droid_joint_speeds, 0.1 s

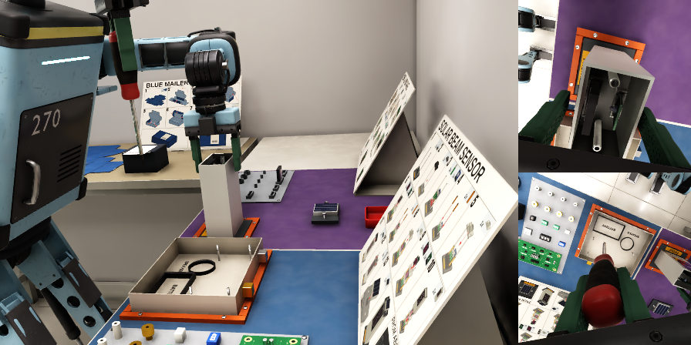R joints 133 50 -78 115 -64 108 -145, 384 -228 401, 2 1 -100, -57 82 0, 29. L joints 109 24 -95 109 87 -86 -5, 418 59 157, 2 1 -100, 100 -1 2, 75. Torso joints 460. Base. Camera 723 -927 428, -21 94 -28, 98 19 -9

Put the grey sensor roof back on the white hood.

[0.00, 0.00, 0.00, 0.00, 0.00, 0.00, 0.00, 1.00, 0.13, 0.01, 0.14, 0.01, 0.17, -0.14, -0.01, 0.32, 0.000, 0.000, 0.000, 0.00]
